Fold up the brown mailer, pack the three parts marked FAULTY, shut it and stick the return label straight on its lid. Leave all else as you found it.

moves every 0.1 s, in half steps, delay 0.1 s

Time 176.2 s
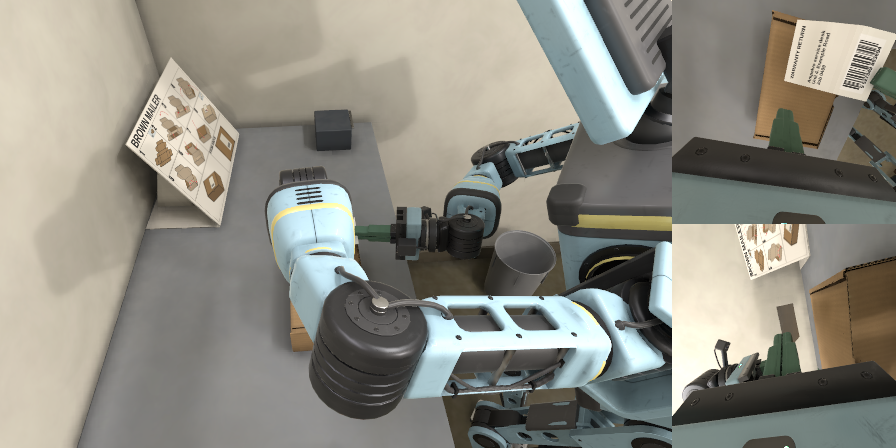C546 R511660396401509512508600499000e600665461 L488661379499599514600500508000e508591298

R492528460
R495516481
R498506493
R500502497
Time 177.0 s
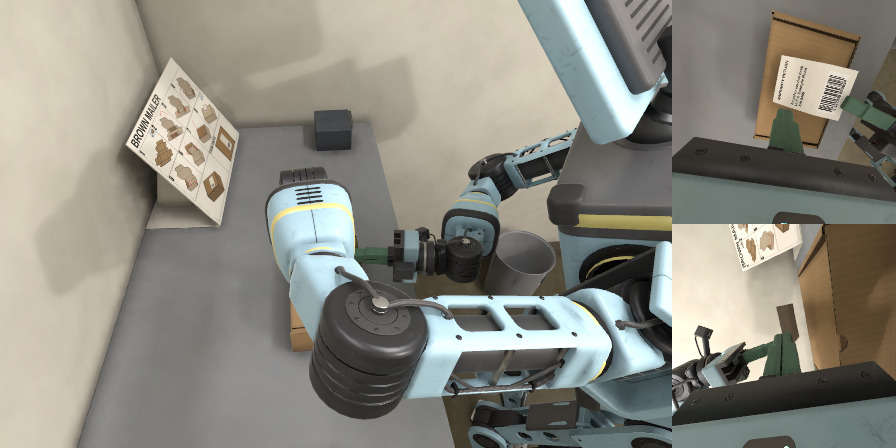C546 R509666388401509511509600499000e597668451 L488662380499599513600500509000e508591300

R496530502 L489538532487500500500
R497528500 L489536532487498500500
R498528499 L490536531487498500500
R498526499 L490538528490500499500
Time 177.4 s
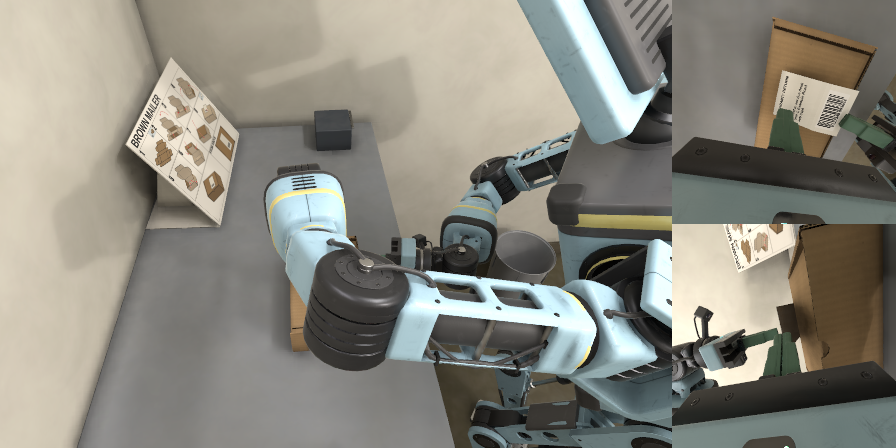C546 R508672388401509512509600499000e599669450 L486669386500600504600500509000e506593310

R497516500 L493544518494500500500
L498548506
L500540500500500500500
L498528499
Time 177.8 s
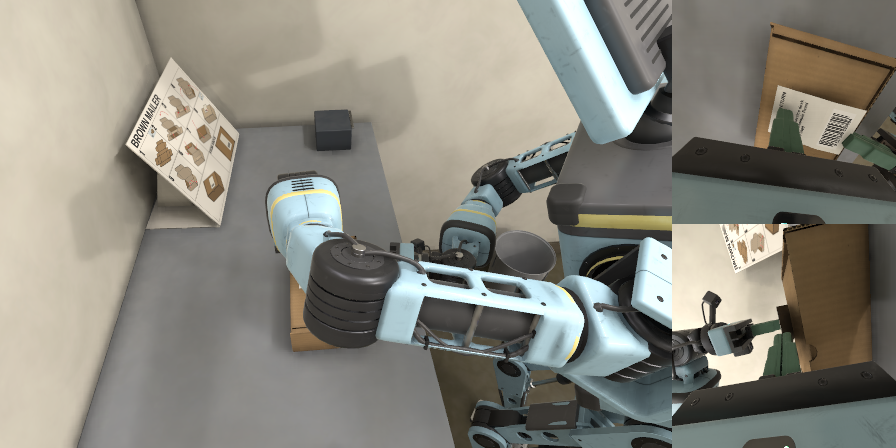C546 R508675388401509512509600499000e599670450 L485680389500600500600500509000e505599319

L500514500
hold
hold
R502498501500500500510
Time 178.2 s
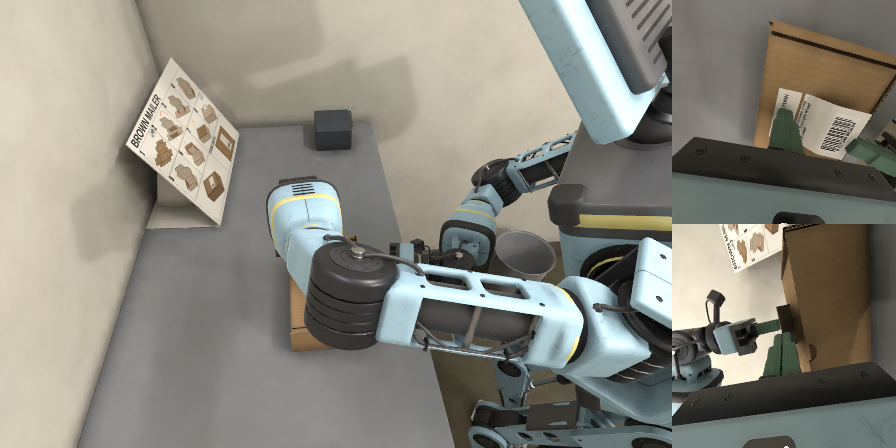C546 R508675388401509512509600499000e599670450 L485681389500600500600500509000e505600319

hold
hold
hold
R511500499
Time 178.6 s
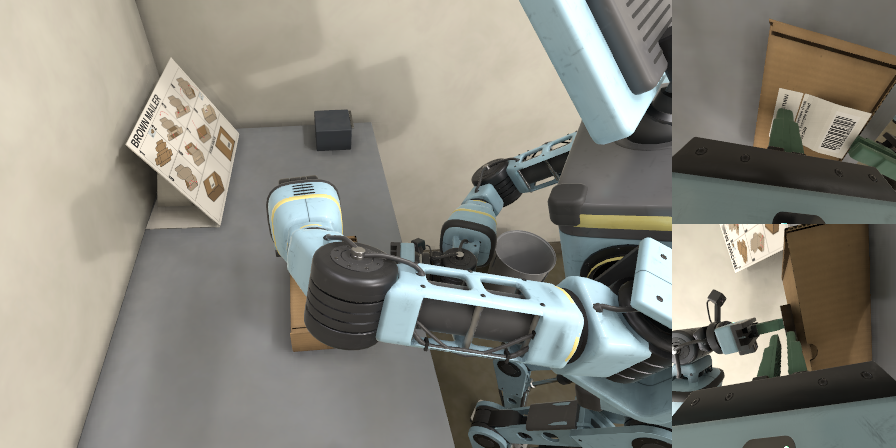C546 R508674388401509512509600499010e599670450 L485681389500600500600500509000e505600319

R532500496e511506509 L498508499
R550494493e515508510 L500508500
R555486494e518510510 L503508500
R555478494e516510509 L507506501500500500516
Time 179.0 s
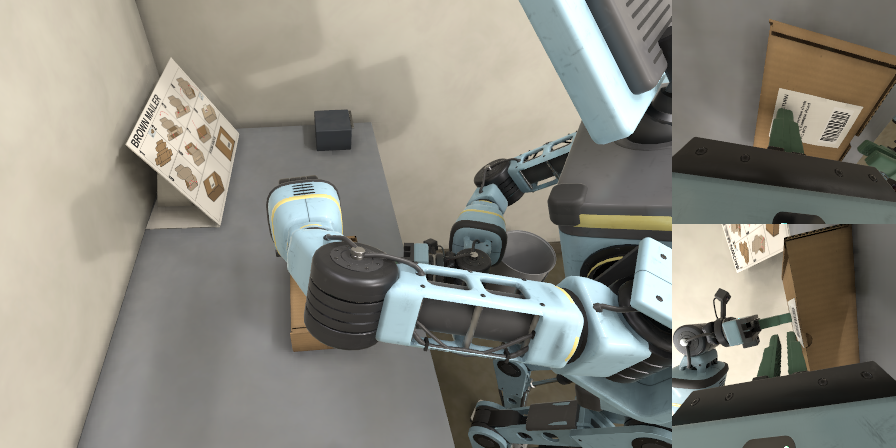C546 R518673387401509511509600499010e603672452 L485681389500600500600500509000e505600319

R555474494e515508507 L514506502
R544480495e510506503 L520508501498500499531
R518492497 L516508500
L514508499500500500520
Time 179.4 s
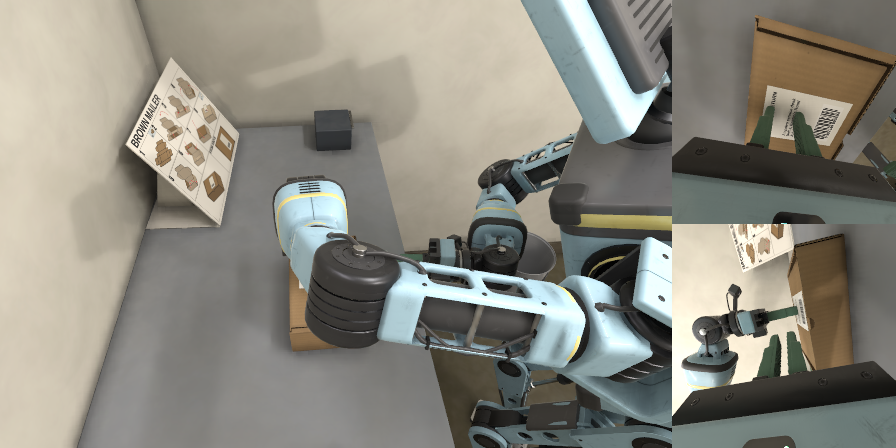C546 R527669386401509511509600499010e605673453 L488681390499600500600501509031e505599319

R497500500 L518506500e501492498
L517506499500500497517
L521506500
L516506500500500497517
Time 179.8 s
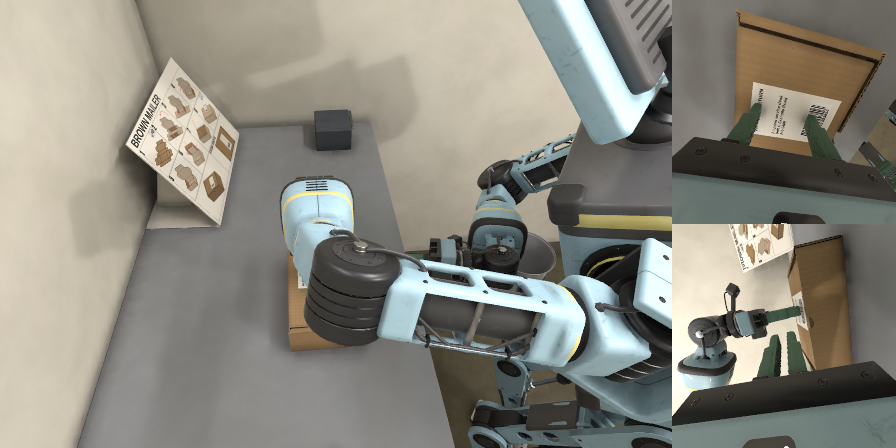C546 R527669386401509512509600499010e605674453 L492681390499600500600501509063e505598319

L521506500500500497500
L518506500500500500518
L521506500500500497500
L513506500
